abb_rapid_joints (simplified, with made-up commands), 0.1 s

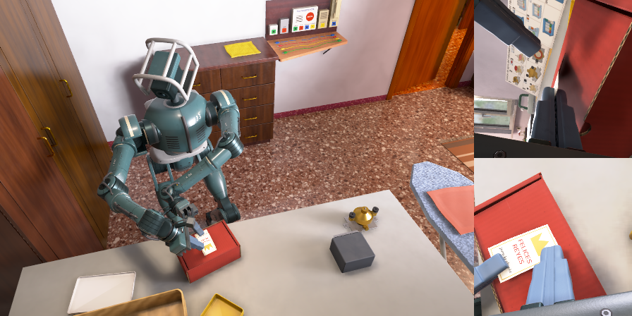R joints 88 24 -64 50 101 -87 -52, 636 -130 915, 11 57 -82, 98 -20 0, 0. L joints 98 -17 -114 76 28 -98 24, 567 -107 886, 96 24 -15, -15 -1 -99, 0. Torso joints 225. Base. Camera 1257 -236 1836, -69 29 -66, 42 91 -5
T_ROB_R: MoveAbsJ [88.1,24.4,-64.0,50.3,100.6,-86.9,-52.0], v10, fine, tool0;
T_ROB_R: g_MoveTo 0.0;
T_ROB_L: MoveAbsJ [97.7,-17.3,-114.2,75.5,27.6,-97.6,23.9], v10, fine, tool0;
T_ROB_L: g_MoveTo 0.2;
Set_torso [224.8];
Set_base [0.0,0.0,0.0];

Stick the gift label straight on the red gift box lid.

T_ROB_R: MoveAbsJ [85.9,23.7,-64.2,53.3,99.6,-84.4,-49.7], v200, fine, tool0;
T_ROB_R: g_MoveTo 2.0;
T_ROB_L: MoveAbsJ [97.7,-17.3,-114.2,75.5,27.6,-97.6,23.8], v10, fine, tool0;
T_ROB_L: g_MoveTo 0.0;
Set_base [0.0,0.2,0.0];
